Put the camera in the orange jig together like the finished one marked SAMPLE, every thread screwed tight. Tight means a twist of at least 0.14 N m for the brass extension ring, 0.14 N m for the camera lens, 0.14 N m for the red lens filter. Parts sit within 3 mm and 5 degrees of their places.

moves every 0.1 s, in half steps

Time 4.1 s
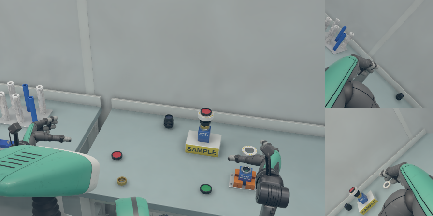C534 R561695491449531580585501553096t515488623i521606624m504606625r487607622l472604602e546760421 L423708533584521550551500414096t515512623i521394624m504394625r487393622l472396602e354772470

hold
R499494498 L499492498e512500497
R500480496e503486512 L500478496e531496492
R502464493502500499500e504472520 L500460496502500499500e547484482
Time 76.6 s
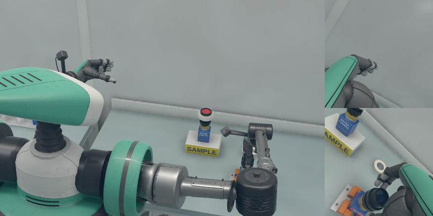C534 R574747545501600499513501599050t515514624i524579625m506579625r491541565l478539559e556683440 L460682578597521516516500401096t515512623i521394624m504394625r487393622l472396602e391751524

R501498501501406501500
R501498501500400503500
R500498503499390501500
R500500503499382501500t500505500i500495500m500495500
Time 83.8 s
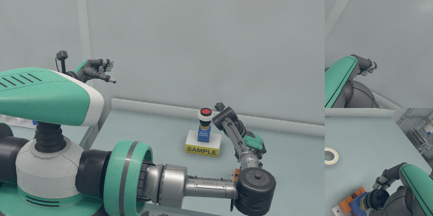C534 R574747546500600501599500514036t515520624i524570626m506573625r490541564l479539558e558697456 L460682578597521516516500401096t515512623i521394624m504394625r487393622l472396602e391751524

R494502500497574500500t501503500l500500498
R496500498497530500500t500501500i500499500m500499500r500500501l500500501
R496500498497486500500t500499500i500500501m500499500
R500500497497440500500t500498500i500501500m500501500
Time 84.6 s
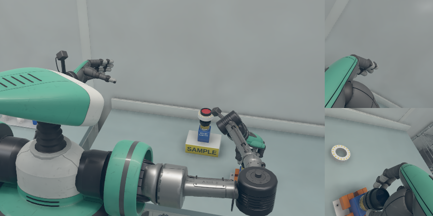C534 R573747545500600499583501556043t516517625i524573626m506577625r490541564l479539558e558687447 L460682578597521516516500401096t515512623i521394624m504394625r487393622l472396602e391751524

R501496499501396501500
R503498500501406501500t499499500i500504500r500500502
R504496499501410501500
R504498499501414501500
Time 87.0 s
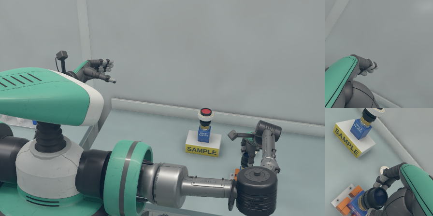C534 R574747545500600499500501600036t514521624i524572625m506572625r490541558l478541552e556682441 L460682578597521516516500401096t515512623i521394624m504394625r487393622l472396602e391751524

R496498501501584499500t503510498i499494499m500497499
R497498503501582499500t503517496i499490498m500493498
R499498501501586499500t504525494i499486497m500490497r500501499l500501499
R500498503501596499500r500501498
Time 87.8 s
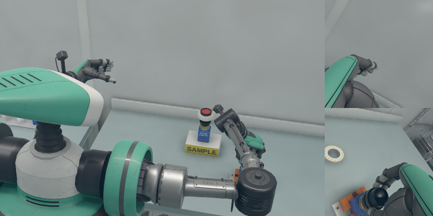C534 R573747545499600500597501525034t514522624i524571625m506571624r490543556l478542551e558695453 L460682578597521516516500401096t515512623i521394624m504394625r487393622l472396602e391751524

R497502503499606499500t504514497i498491498m500494498
R497502503499584499500t504513497e485556584
R497502503497552500500t502509498i499494499m500497499e491518555
R499502501499506499500t500502500i500498500m500499500
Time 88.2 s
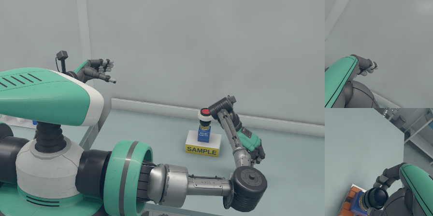C534 R573747546500600500595500468035t514522624i524572625m506572624r490543556l478542551e557706468 L460682578597521516516500401096t515512623i521394624m504394625r487393622l472396602e391751524

R499500501500464500500t499499500i500501500m500501500
R500500500500426500500t500499500i500501500m500501500
R501500499499404501500t500498500i500502500m500502500
R501498499497394500500t500498500i500502500m500502500
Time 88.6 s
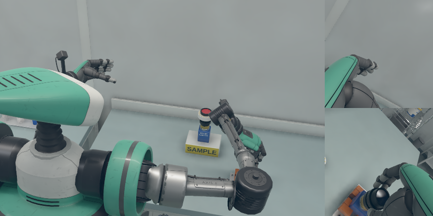C534 R573747546500600499600500509039t514520624i524573626m506574625r490543556l478542551e558699458 L460682578597521516516500401096t515512623i521394624m504394625r487393622l472396602e391751524

R501496499500392500500t500494500i500506500m500506500r500499502l500500501
R500496497500390500500m500506500r500498504l500498504
R500496497501392501500t501496500r500499503l500499503e484434438
R501496499501400501500m500500501r500497504l501498505
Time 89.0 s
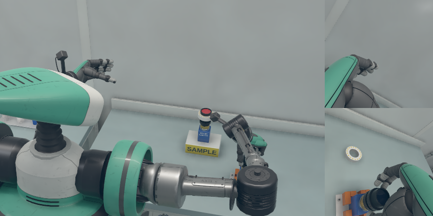C534 R573747545500600498567501574050t514515624i524579626m506581625r490541560l478540554e557683443 L459682578597520516516500401096t515512623i521394624m504394625r487393622l472396602e391751524

R506496500501410501500r500499505l501499504
R507498499500416500500l501499504
R506498500501418501500r500501503
R503498500501418501500
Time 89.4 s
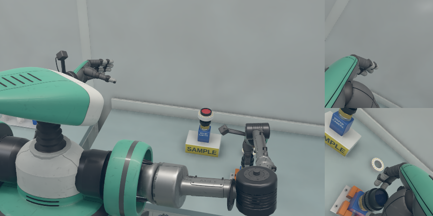C534 R574747545501600499514501599050t515514624i524579626m506579626r490540565l479539559e556681440 L460682578597521516516500401096t515512623i521394624m504394625r487393622l472396602e391751523

R503500500501412501500
R501500501500406500500
R501500501499398501500
R500500503499396501500
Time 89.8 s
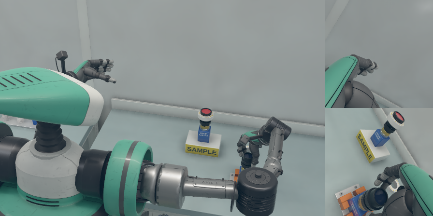C534 R574747545501600500452501588051t515514624i524579626m506579626r491540565l479539559e558690448 L460682578597521516516500401096t515512623i521394624m504394625r487393622l472396602e391751524

R499500501500410503500
R500500500499432501500
R499500499497462500500
R499500499497484500500
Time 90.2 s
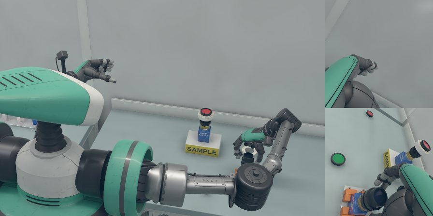C534 R574747546500600501417499556051t515514624i524579626m506579626r491540565l479539559e558699462 L460682579597521516516500401096t515512623i521394624m504394625r487393622l472396602e391751524

hold
hold
hold
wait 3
R501500499
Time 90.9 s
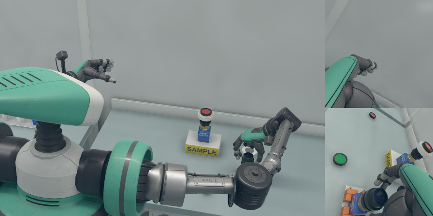C534 R574747546500600500416500554051t515514624i524579626m506579626r491540565l479539559e558699462 L460682578597521516516500401096t515512623i521394624m504394625r487393622l472396602e391751524

hold
hold
hold
R499500501t500505500i500495500m500495500
Rt500510500
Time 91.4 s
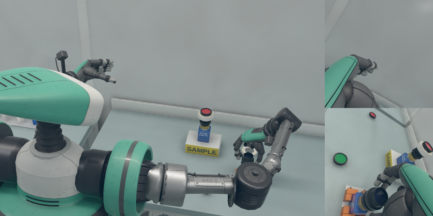C534 R574747546500600500416500554048t515515624i524578626m506578626r491540565l479539559e558699463 L460682578597521516516500401096t515512623i521394624m504394625r487393622l472396602e391751524

Rt500505500i500494500m500494500
Rt500504500i500494500m500494500
Ri499498499m500498499
Rt501515497i499494498m500494497r500500499l500500499
Rt503529491i498487496m500488495r500500497l500500497
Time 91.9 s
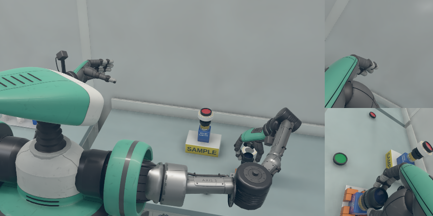C534 R574747546500600500416500554036t515521624i524572625m506572625r491540565l479539559e558699463 L460682578597521516516500401096t515512623i521394624m504394625r487393622l472396602e391751524

Rt503535488i498483496m500485495l501500497
Rt503532489r500500497
Rt502532489i498482496m500484495r499500497l501501497
Rt502529490i498484496m500486495
